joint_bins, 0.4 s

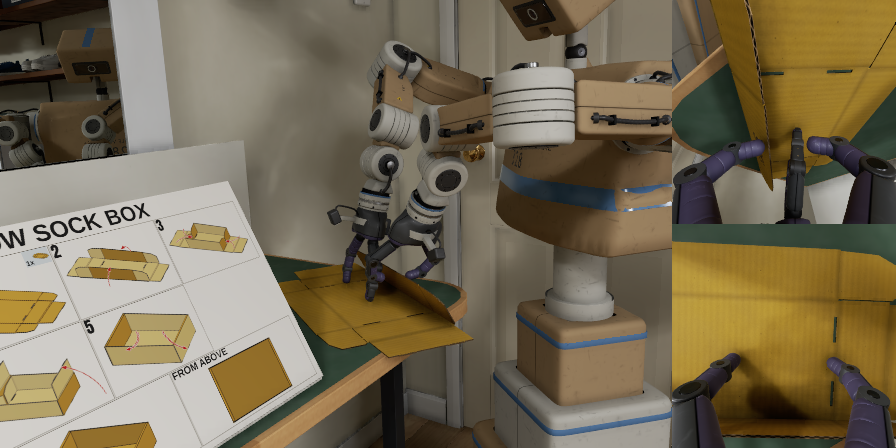R joints 115 -7 -127 92 -50 8 -91, 434 -50 17, 25 3 -97, 16 -99 1, 100, tips 0 -59 146, 0 58 147. L joints 98 24 -99 115 -56 -12 11, 389 47 49, 23 -43 -87, 96 24 14, 42, tips 0 32 130, 0 -27 129. Torso joints 466. Base. Camera 660 1043 379, -17 -96 -21, -98 18 -6

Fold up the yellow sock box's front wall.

126 128 127 127 129 127 128 197 128 128 128 128 128 127 123 128 130 125 127 127 124 87 128 128 128 128 126 129 131 128 128 128
